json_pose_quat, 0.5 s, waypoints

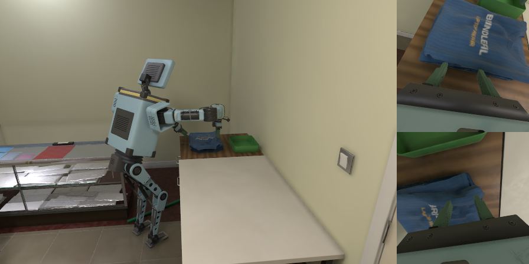R 508 -373 134, 0 0 -100, -63 -78 0, 51. L 428 -79 89, 54 -46 -70, -64 -77 1, 69. Base. Camera -995 -1624 875, 67 66 -34, 70 -72 -1
{"right": {"position": [0.508, -0.373, 0.134], "rotation": [0.000, -0.942, 0.334, 0.003], "gripper": 0.051}, "left": {"position": [0.428, -0.079, 0.089], "rotation": [0.136, 0.868, -0.315, 0.360], "gripper": 0.069}, "base": [0.000, 0.000, 0.000]}

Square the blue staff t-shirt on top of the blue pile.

{"right": {"position": [0.502, -0.378, 0.133], "rotation": [0.000, -0.978, 0.206, 0.003]}}
